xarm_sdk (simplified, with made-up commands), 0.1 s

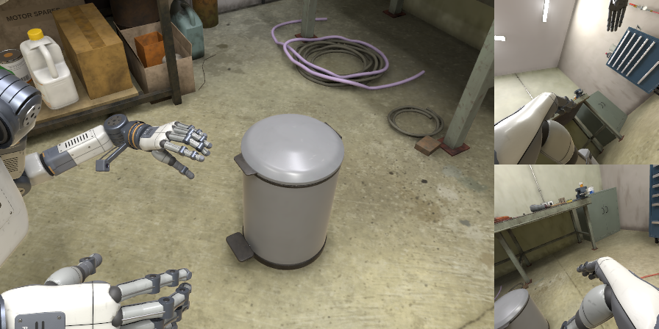R 426 -54 621, 12 82 -56, 99 -4 15, 96, tips 15 -12 123, 21 106 124, 4 106 125, -13 107 122, -28 104 102. L 325 322 409, 89 -9 -45, -41 28 -87, 96, tips 15 13 123, 21 -106 124, 4 -106 126, -13 -107 121, -28 -102 103. Camera 623 -265 1038, -21 69 -69, 96 29 0
right.set_servo_cartesian([425.9, -54.4, 620.9, 164.9, -54.5, 100.3])
right.set_gripper_position(850)
right.move_thumb(14.9, -12.0, 123.1)
right.move_index(21.1, 105.6, 124.2)
right.move_middle(3.9, 106.3, 125.3)
right.move_ring(-12.5, 106.7, 121.6)
right.move_little(-28.1, 104.3, 102.2)
left.set_servo_cartesian([325.4, 322.1, 408.9, -117.2, 12.2, -101.8])
left.set_gripper_position(850)
left.move_thumb(14.9, 12.6, 122.9)
left.move_index(20.9, -106.1, 124.0)
left.move_middle(3.8, -105.8, 125.5)
left.move_ring(-12.5, -107.0, 121.3)
left.move_little(-27.6, -102.2, 102.9)

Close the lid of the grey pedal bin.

left.set_servo_cartesian([324.6, 320.9, 410.1, -117.1, 11.8, -101.7])
left.move_thumb(14.9, 12.6, 123.0)
left.move_index(20.8, -106.2, 124.5)
left.move_middle(3.8, -106.0, 125.5)
left.move_ring(-12.4, -106.5, 121.2)
left.move_little(-27.1, -102.1, 103.2)
